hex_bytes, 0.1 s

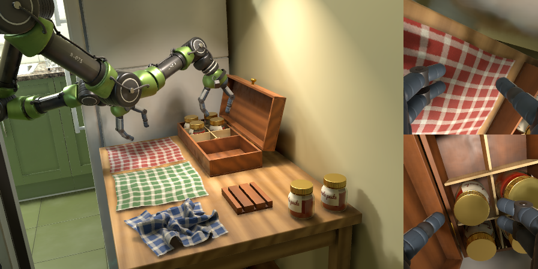R 28 401 1415, 0 100 0, -99 0 -15, 61, tips 0 -40 145, 12 38 146, -12 38 146. L -271 456 1415, 34 91 23, 75 -41 52, 59, tips 0 39 145, 12 -37 147, -12 -37 147. Base. Camera 522, -2 33 94, 100 7 0

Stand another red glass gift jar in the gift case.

8C27DD7D38008018387A080080080080080080080080080080080080080080080087A800800800800800800800800800800800800
